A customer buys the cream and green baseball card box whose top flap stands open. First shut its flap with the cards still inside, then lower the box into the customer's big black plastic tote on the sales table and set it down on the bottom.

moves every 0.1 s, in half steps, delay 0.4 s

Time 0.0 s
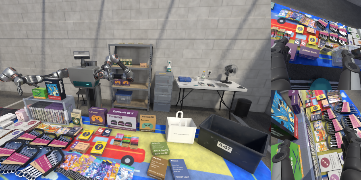C520 R256602531573566480466508406126t500425645i523574647m500574647r477574647e200604614 L419577561475564427403478514126t500576645i523426647m500426647r477426647e487596631

hold
R500496500 L500496500
R500486500e500486500 L500486500e500486500
R500470500e500470500 L500472500e500472500
R500458500e500460500 L500460500e500460500
R500452502e502458498 L500452500e500452502
R500454500e502458498 L500452500e500452502
R500464500e500462500 L500462500e500462500
R500462500e500462500 L500462500e500462500
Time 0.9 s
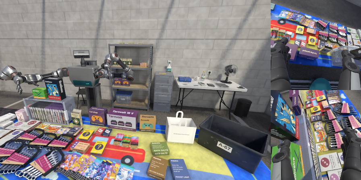C520 R256594531573566480466508406126t500425645i523574647m500574647r477574647e200599614 L419570561475564427403478514126t500576645i523426647m500426647r477426647e487590631

R500460500e500458500 L500460500e500460500
R500458500e500456500 L500458500e500458500
R500458500e500456500 L500458500e500458500
R500456500e500456500 L500456500e500458500
R500456500e500456500 L500456500e500458500
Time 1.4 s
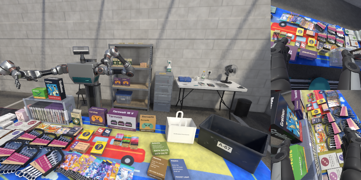C520 R256584531573566480466508406126t500425645i523574647m500574647r477574647e200587614 L419559561475564427403478514126t500576645i523426647m500426647r477426647e487578632

R500460500e500458500 L500460500e500460500
R500468500e498462502 L500468500e500470496
R500480500e498478504 L500480500
Re500492500
hold
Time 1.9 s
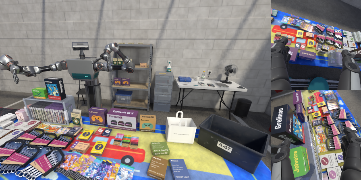C520 R256572531573566480466508406126t500425645i523574647m500574647r477574647e200575614 L419547561475564427403478514126t500576645i523426647m500426647r477426647e487566632

hold
hold
hold
B500502500
L500500500 B500510500
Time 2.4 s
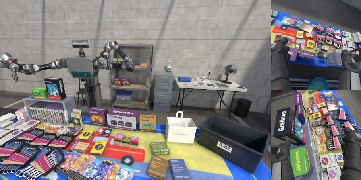C520 R256569531573566480466508406126t500425645i523574647m500574647r477574647e200572614 L419544561475564427403478514126t500576645i523426647m500426647r477426647e487564631

B500523500
B500537500
B500548500
B500555500
B500560500
B500561500
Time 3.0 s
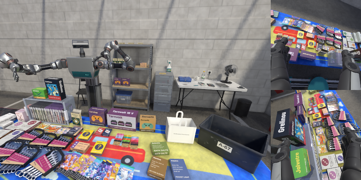C520 R261569530573565479466509406126t500425645i523574647m500574647r477574647e209572613 L424544560476564427403479514126t500576645i523426647m500426647r477426647e496564629

B500558499
B500552499
B500544500
B500533500
B500520500
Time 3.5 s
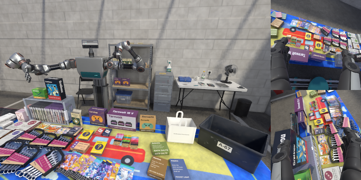C520 R297569524573566480466508406126t500425645i523574647m500574647r477574647e241572607 L460545553475564427403478514126t500576645i523426647m500426647r477426647e528564623

hold
hold
hold
hold
hold
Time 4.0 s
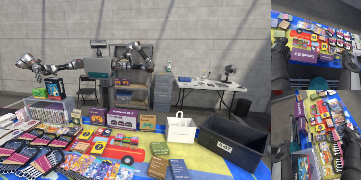C520 R314569521572566480466508406126t500425645i523574647m500574647r477574647e256572604 L476545550475564427404478514126t500576645i523426647m500426647r477426647e544564620

L506504498t500499500i500501500m500501500r500501500 B500500500
L494516496500506500500t500494500i500506500m500506500r500506500
L482532493500514498500t500488500i500512500m500512500r500512500
L475552486498520496500t500489500i500512500m500512500r500512500
L473570480498526496500t500490500i500511500m500511500r500511500
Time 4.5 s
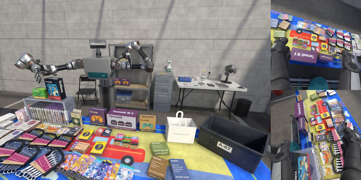C520 R312569521573566479466508406126t500425645i523574647m500574647r477574647e256572604 L475544550475564427403478514126t500576645i523426647m500426647r477426647e543564621

L468582478498530494500t500493500i500511500m500511500r500511500
L462590476498534494500t500494500i500511500m500511500r500511500
L454590477498536494500t500494500i500511500m500511500r500511500
L450588477498534494500t500493500i500509500m500509500r500509500
L449586479498534494500t500492499i500504500m500504500r500504500
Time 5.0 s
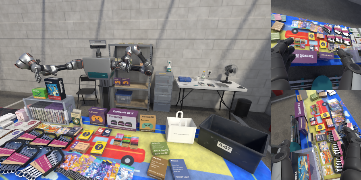C520 R312569521573566479466508406126t500425645i523574647m500574647r477574647e256572604 L468558547464564432407481531103t500562646i523441647m500441647r477441647e541580618

L448586477498536494500t500491499i500503500m500503500r500503500
L446582477498536494500t500496500i500500499m500500499r500500499
L442580478498534496500t500495501i500506500m500506500r500506500
L438578478498534496500t500499500i500501500m500501500r500501500
L434576478498534494500t500498499i500501500m500501500r500501500
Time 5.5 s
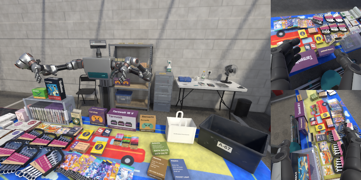C520 R312569521573566479466508406126t500425645i523574647m500574647r477574647e256572604 L455583541447565445422488561081t500553645i523454647m500454647r477454647e537594617

L432574478498534494500t500487499i500505500m500505500r500505500
L428572479498534494500t500498500i500499500m500499500r500499500
L426570479498534494500t500499500
L425566481498534494500
L423564483498534494500
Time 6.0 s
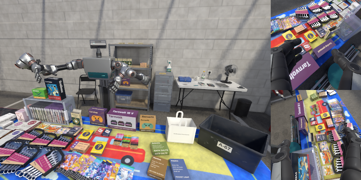C520 R312569521573566479466508406126t500425645i523574647m500574647r477574647e256572604 L436607535434567466448493585071t500546645i523458647m500458647r477458647e528604606

L421562481497534492500
L417560481497534492500
L415556484498534494500
L413554484498534494500e411522452
L413552484498534494500e407516454
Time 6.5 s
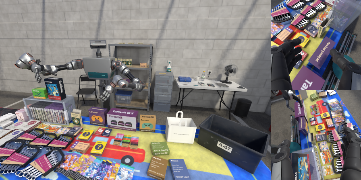C520 R312569521573566480466508406126t500425645i523574647m500574647r477574647e256572604 L416624530430570486476497597071t500545645i523456647m500456647r477456647e508617591

L411548486496534494500e407506454
L411546486496532494500
L417540487498526496500
L429534491498516496500
L447526493498508498500
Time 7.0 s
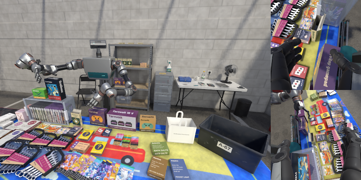C520 R312569521573566480466508406126t500425645i523574647m500574647r477574647e256572604 L390641525434575510514499599071t500545645i523456647m500456647r477456647e483621577

L466518496
L484508497
hold
L500500500
hold
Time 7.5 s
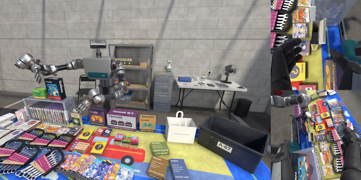C520 R312569521573566479466508406126t500425645i523574647m500574647r477574647e256572604 L373650523438576519529500596071t500545645i523456647m500456647r477456647e466620570

L500504500t500497500i500503500m500503500r500503500
L500518500t500492500i500508500m500508500r500508500
L500534502t500488500i500512500m500512500r500512500
L498548502t500497500i500502500m500502500r500502500
L492558501500500498500t500486498i500507499m500507499r500507499
L480560505t500496500i500504500m500504500r500504500
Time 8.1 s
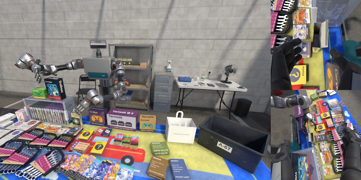C520 R312569521573566479466508406126t500425645i523574647m500574647r477574647e256572604 L371652523438576518528500596066t500543645i523459647m500459647r477459647e465621571

L469554510t500492499i500505500m500505500r500505500
L467542512t500482495i500511498m500511498r500511498
L467532510t500501500i500501500m500501500r500501500e471514512
L474524508t500505501
L482518505
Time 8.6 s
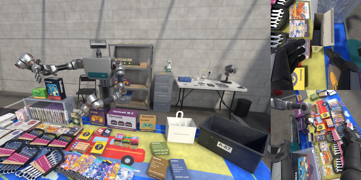C520 R312569521573566479466508406126t500425645i523574647m500574647r477574647e256572604 L367667524439577519528500596046t500532645i523468646m500468646r477468646e461625573

L492510503
hold
hold
hold
Lt500495500i500505500m500505500r500505500
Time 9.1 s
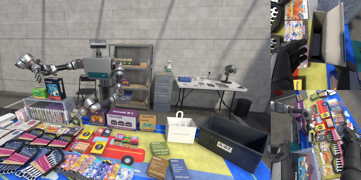C520 R312569521573566479466508406126t500425645i523574647m500574647r477574647e256572604 L361673526439577518528500596043t500531645i523470646m500470646r477470646e455627575

hold
hold
Lt500495500i500505500m500505500r500505500
Lt500495500i500504500m500504500r500504500
Li500504500m500504500r500504500
Lt500496500i500504500m500504500r500504500
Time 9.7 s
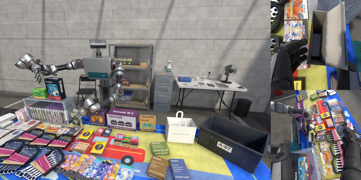C520 R312569521573566479466508406126t500425645i523574647m500574647r477574647e256572604 L361673526439577518528500596038t500529645i523473646m500473646r477473646e455627575

Lt500496500i500504500m500504500r500504500
Lt500496500i500504500m500504500r500505500
Lt500501500i500504500m500499500r500499500
Lt500497499i500501500m500501500r500501500
Lt500492498i500502499m500503499r500503499
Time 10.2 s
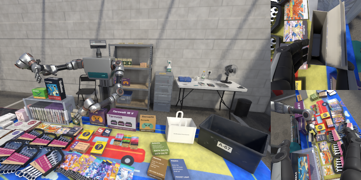C520 R312569521573566479466508406126t500425645i523574647m500574647r477574647e256572604 L361673526439577518528500596027t500523645i523479646m500479646r477479646e455627575

Lt500488496i500504498m500506498r500506498
Lt500488496i500505498r500506498
Lt500488496i500506498m500507498r500507498
hold
hold
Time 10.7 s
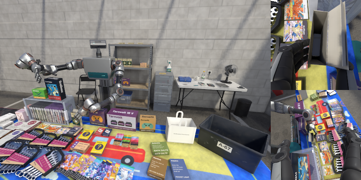C520 R312569521573566479466508406126t500425645i523574647m500574647r477574647e256572604 L361673526439577518528500596024t500522645i523481647m500480647r477480647e455627575

L500488498
L500472498
L500454496
L500438496500498500500
L500420494500492500500
L500410494500484500500
L498406496500476502500e519486491
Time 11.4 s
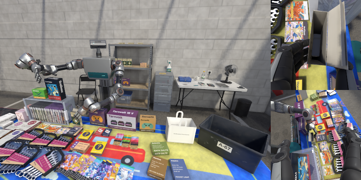C520 R312569521573566479466508406126t500425645i523574647m500574647r477574647e256572604 L361669526439577518528500596023t500521645i523481646m500481646r477480646e456625574

L498406496500470502500e517486491
L498406498502468500500e515480487
L498406498502466500500e511476483
L498404498500466502500e507472482
L498406498500468502500e501468478
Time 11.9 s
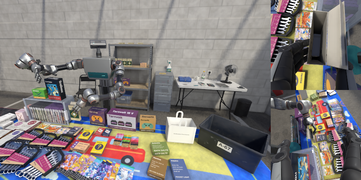C520 R312569521573566480466508406126t500425645i523574647m500574647r477574647e256572604 L361646524436577508513500599023t500521645i523481646m500481646r477480646e461620570

L498406498500468500500e492464476
L496408500500468500500
L496416500500470500500
L498428500500474500500
L498444498500480500500
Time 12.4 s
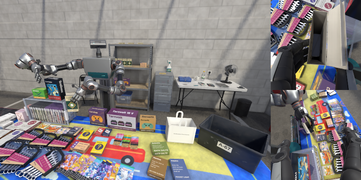C520 R312569521573566480466508406126t500425645i523574647m500574647r477574647e256572604 L360617523437577486478500598023t500521645i523481646m500481646r477480646e462612564

R500500500 L498462500500488500500
L500482500500494500500
L500494500
hold
hold
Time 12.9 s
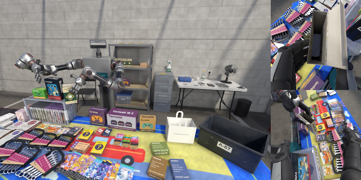C520 R312569521573566479466508406126t500425645i523574647m500574647r477574647e256572604 L360600523442577473458501591023t500521645i523481646m500481646r477480646e459602559

hold
B500502500
B500507500
L502500500500500502500 B500512500
B500517500
B500521500
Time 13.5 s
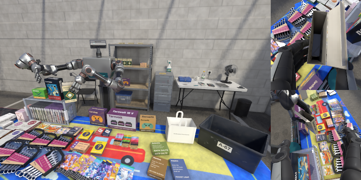C520 R312569521573566479466508406126t500425645i523574647m500574647r477574647e256572604 L360599523442577472457501590023t500521645i523481646m500481646r477480646e459602558

B500526500
B500530500
B500534500
B500538500
B500543500
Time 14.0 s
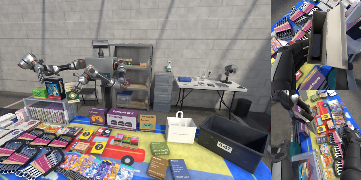C520 R322569519573566479466508406126t500425645i523574647m500574647r477574647e266572602 L370599521442576472457500590023t500521645i523481646m500481646r477480646e469602557

B500547500
B500550500
B500553500
B500556500
B500559500
